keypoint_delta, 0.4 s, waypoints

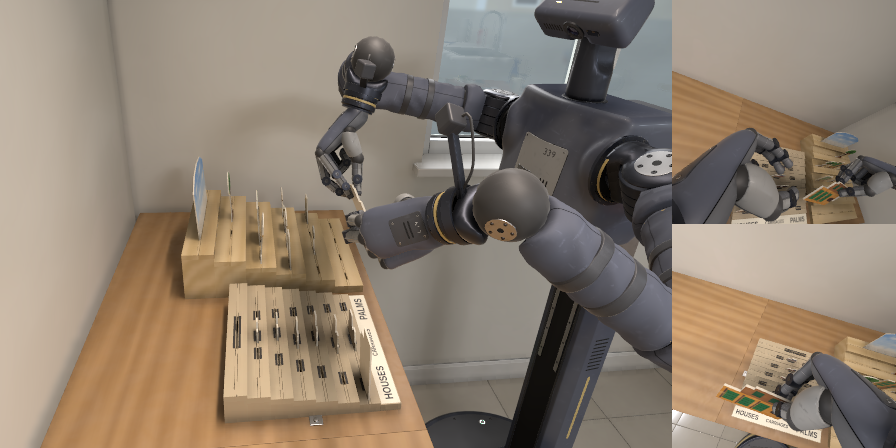R 46 342 818, 38 86 -33, -92 39 -2, 0, tips 15 40 125, 24 51 126, 7 55 125, -10 43 56, -22 42 51. L 71 301 632, -7 37 93, 91 -36 21, 24, tips 15 -27 124, 23 -66 125, 7 -66 125, -10 -40 66, -22 -39 60. Base. Camera 1549, 2 45 89, 100 -6 0

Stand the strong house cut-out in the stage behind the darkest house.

R500500500t505521492i496489496m499492496r500500500l501499501 L495522552499500500507497503t500500500i500500500m500500500r500500500l500500500 B500500500
